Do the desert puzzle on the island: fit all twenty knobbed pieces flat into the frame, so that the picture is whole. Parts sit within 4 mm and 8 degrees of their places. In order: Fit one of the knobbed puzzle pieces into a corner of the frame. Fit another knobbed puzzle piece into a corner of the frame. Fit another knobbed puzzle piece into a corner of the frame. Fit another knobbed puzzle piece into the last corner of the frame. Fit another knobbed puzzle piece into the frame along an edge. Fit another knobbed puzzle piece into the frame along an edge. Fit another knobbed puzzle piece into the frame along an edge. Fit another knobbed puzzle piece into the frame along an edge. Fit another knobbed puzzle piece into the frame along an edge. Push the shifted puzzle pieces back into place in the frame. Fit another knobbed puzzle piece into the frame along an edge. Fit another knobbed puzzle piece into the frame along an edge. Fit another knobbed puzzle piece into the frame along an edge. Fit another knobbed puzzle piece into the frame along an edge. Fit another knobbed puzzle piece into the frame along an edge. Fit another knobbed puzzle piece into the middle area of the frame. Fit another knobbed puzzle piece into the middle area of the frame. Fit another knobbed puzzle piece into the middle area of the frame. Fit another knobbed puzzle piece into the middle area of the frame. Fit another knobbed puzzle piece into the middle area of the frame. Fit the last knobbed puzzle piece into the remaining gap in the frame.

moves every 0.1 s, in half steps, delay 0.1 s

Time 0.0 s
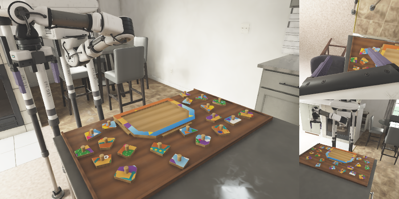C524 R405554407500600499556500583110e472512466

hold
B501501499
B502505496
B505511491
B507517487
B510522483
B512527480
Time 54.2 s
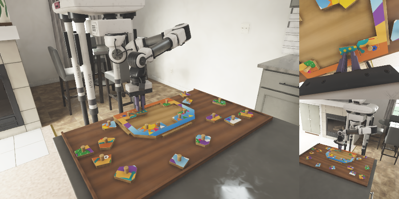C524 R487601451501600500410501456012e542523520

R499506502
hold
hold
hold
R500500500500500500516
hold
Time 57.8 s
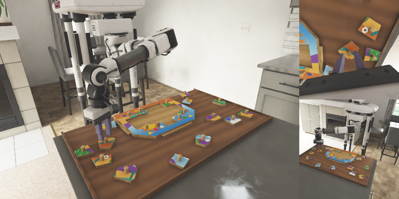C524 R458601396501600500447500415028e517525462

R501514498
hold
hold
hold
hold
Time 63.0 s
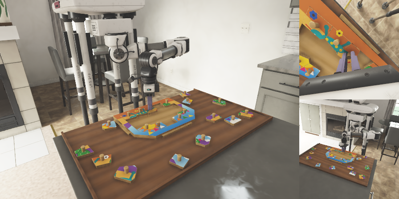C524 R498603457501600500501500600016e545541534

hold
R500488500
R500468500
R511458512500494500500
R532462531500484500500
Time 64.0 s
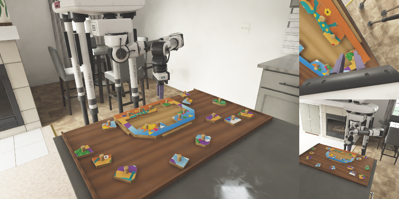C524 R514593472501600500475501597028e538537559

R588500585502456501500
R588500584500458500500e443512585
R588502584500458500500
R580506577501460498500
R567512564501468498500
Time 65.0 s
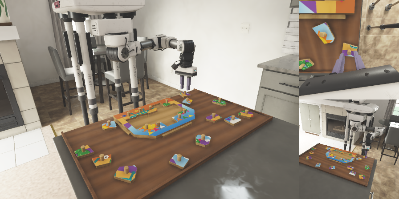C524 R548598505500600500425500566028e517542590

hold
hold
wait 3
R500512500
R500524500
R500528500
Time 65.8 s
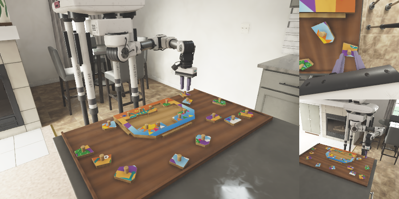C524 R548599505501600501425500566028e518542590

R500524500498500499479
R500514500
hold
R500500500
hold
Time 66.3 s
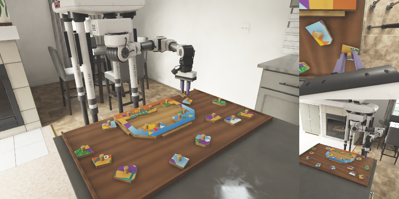C524 R548604505501600500425501566017e517544591

hold
R500498500
R500482500
R497462497500502500500
R482448484500510500500
R464444463500520500500
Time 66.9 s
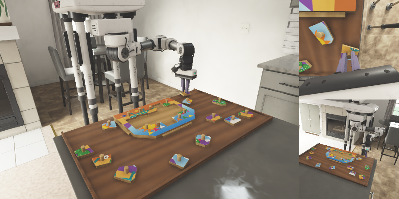C524 R548600505501600500425501567012e517542590

R441460437500534500500
R420480415500546500500e554492438
R411494406500552500500e562496419
R410498403499554502500e564498405
R410500403499554502500
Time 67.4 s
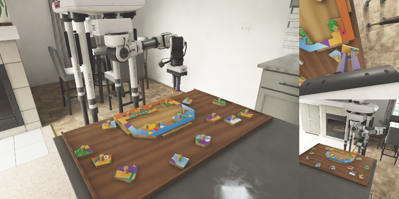C524 R531591487501600500451501587012e528537578

R410500403500552500500
R410500403500552500500
R410500403499552502500
R411500404499552502500
R410500403500552500500
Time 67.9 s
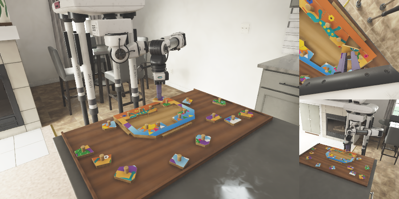C524 R507591461501600500499500600012e543535544

R410500403500552500500
R411504406497552501500
R424518418497544501500
R442530439500534500500e481524403
R469534465500520500500e490524448
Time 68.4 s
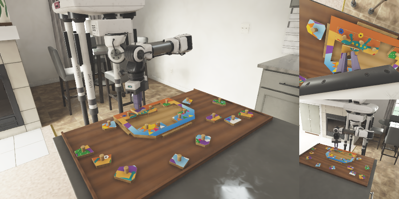C524 R484593436501600500544500590012e543535505

R489532488e499520485
R498518499
hold
hold
hold
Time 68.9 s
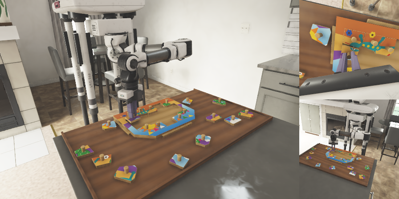C524 R480599432501600500551500586012e541539498

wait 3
R501502498
R501504498
R500506500500498500500
R500510500
R500512500
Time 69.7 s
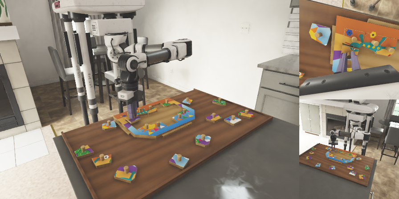C524 R480600432501600500550500586012e541539498

R498512499
R497510501
R497508501
R497504501
hold
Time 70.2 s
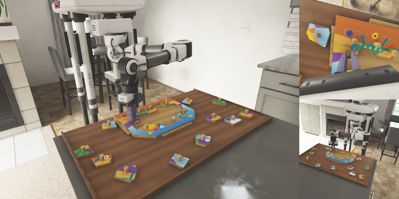C524 R480602432501600500550500586012e541540498

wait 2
R496494505516500507500
R497484510533500515500
R511474510541494517500
R523472512542488514500
R525494512542488512500e492500479
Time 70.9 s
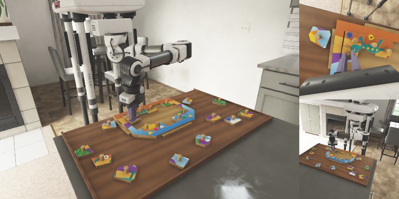C524 R480600433492598519549488586012e540541494

R518522508540492513500e488496471
R510532503525496508500e490496478
R502524501
R501522498
hold
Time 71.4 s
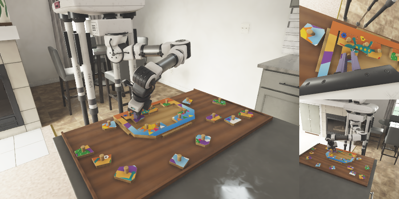C524 R484601436482588543546469583013e538540489

hold
hold
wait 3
R501510496500504481500
R509502497500506460500e474436462
R525492502502500448500e464404461
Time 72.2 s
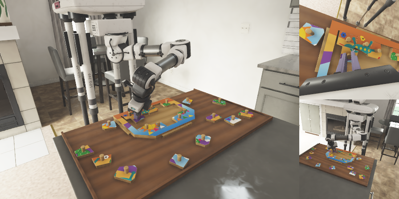C524 R485601436486589544545466583013e537538488

R540488507500494443500e465412472
R537506508498496447500e465448465
R527530502500500454500
R513538500501502471500
R513544498
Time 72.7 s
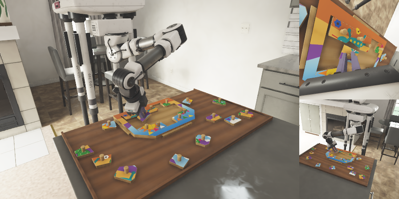C524 R491600437527585544525449583013e528521478

R513546498
hold
R504506495502500501500
hold
R503508497500500500500
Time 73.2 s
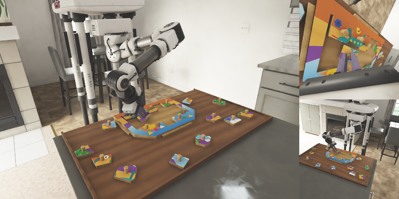C524 R491600437532584544523448582012e526520476

hold
hold
R501498496
R495490496499500504500
R483486494489502515500
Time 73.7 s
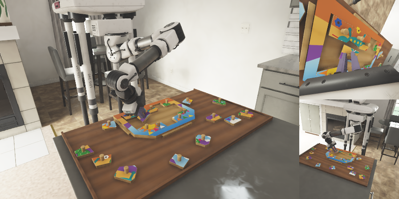C524 R491600436532583545523447582012e526520476

R473488493479502527500
R468496489472500533500
R466506489472500535500
R468512488472500533500
R474512489472498533500
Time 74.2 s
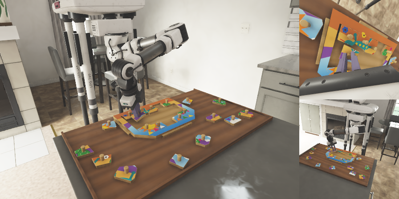C524 R484598434512595528533470589012e533522486

R482508490472498533500
R490502492473498531500
R497500497483498520500
hold
hold
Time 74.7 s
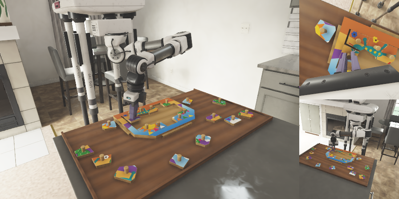C524 R480600432486599505536500593012e541531501

hold
hold
hold
hold
R498502499
R498506499
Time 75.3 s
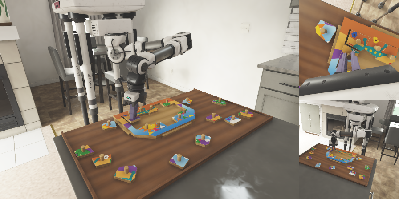C524 R480600432486599505536500593012e541532501

hold
hold
hold
R499500502
R499502504500498500500
R501504504
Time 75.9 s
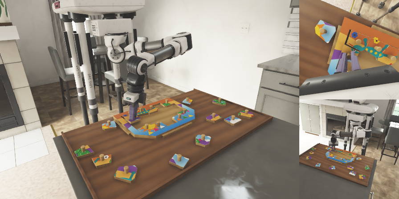C524 R480601432486599505536500593012e541532501

R501508503
R500510500
R498512499
R498510499
R497508501
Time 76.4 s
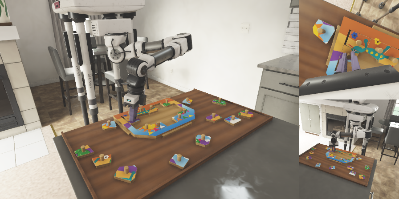C524 R480603432486599505535500594012e542533501

R497508501
hold
hold
hold
R500500500
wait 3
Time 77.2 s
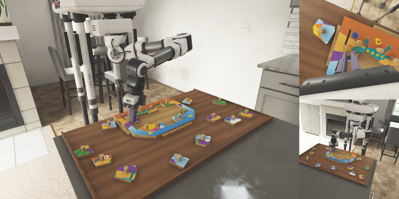C524 R479603432486599505535500594012e541533501

R500500500500500500517
hold
hold
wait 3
R500496500
R497480501
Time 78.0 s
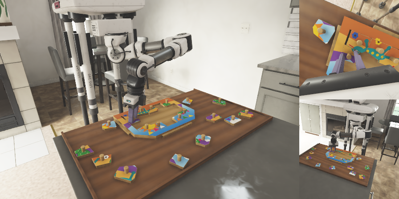C524 R479603432486599505535500594029e541533501

R500462506500498500500
R509450518500490500500
R522452530503480499500
R541466553502464492500
R558482574502450486500
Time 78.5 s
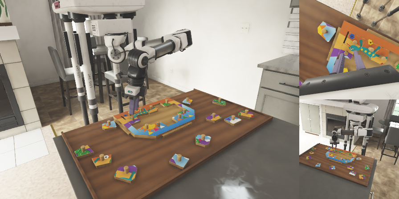C524 R481594436486599505528499596029e542528506

R564494582501444485500
R563504577501446485500
R552516561498456487500
R536522543497468489500
R520524523499484491500
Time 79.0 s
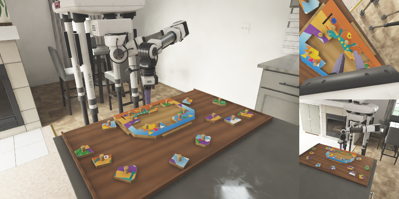C524 R497593455497600500482499598029e541519533

R506522506
R501514498
hold
R500500500
hold
